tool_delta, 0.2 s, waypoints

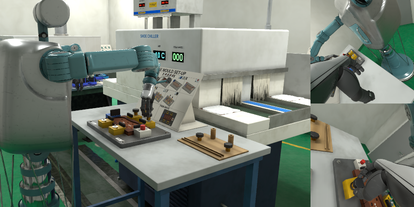R -31 354 1327, -1 100 0, -31 0 -95, 28, tips 15 25 124, 24 68 126, 6 67 125. L -432 289 1634, 0 100 0, -40 0 92, 64, tips 15 -7 124, 21 -87 126, 4 -86 125. Base. Camera 442, 0 23 97, 100 -1 0

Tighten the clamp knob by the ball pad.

R502499501500501501497t500503501i500501500m500497501 L499500500500500500501t500500500i500500500m500500500 B500500500
